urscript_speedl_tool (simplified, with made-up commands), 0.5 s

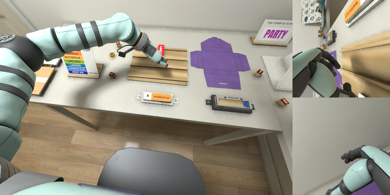R 196 107 282, -62 42 67, 72 -4 69, 81, tips 13 -10 103, 18 89 104, 3 90 105. L 50 406 374, 40 83 38, -72 4 69, 23, tips 14 -15 91, 13 -64 92, 5 -36 62. Base. Camera 459, -3 90 44, 100 3 0

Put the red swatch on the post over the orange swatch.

right: speedl(in_tool([0.000, 0.000, 0.000, 0.00, 0.00, 0.00]), a=5)
right: rq_move(0)
right: set_thumb([0.000, 0.000, 0.000])
right: set_index([0.000, 0.000, 0.000])
right: set_middle([0.000, 0.000, 0.000])
left: speedl(in_tool([-0.102, 0.108, 0.115, -0.63, -0.07, -0.89]), a=5)
left: rq_move(182)
left: set_thumb([0.000, 0.000, 0.000])
left: set_index([0.000, 0.000, 0.000])
left: set_middle([0.000, 0.000, 0.000])
set_base([0.000, 0.000, 0.000])
